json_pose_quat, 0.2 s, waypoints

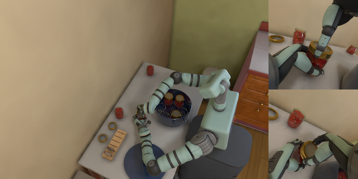R 545 63 932, 0 0 -100, 79 -62 0, 58, tips 14 5 105, 18 75 106, 3 75 105. L 545 61 877, 5 -91 -42, -100 -5 0, 59, tips 13 -4 105, 17 -75 105, 4 -77 105. Base. Camera 105 937 2345, 32 -57 -76, -90 -44 -4
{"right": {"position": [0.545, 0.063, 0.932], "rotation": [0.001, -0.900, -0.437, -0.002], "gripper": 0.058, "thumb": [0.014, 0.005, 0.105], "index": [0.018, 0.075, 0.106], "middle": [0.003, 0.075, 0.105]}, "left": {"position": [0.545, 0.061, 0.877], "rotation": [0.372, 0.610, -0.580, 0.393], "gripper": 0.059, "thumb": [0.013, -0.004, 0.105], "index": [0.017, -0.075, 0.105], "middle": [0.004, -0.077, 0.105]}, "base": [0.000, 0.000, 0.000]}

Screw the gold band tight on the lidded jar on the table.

{"right": {"position": [0.544, 0.064, 0.932], "rotation": [0.001, -0.889, -0.457, 0.000], "gripper": 0.059, "thumb": [0.014, 0.004, 0.105], "index": [0.018, 0.077, 0.106], "middle": [0.003, 0.077, 0.105]}, "left": {"rotation": [0.371, 0.611, -0.579, 0.393], "gripper": 0.045, "thumb": [0.015, -0.030, 0.102], "index": [0.017, -0.059, 0.104], "middle": [0.005, -0.068, 0.104]}}
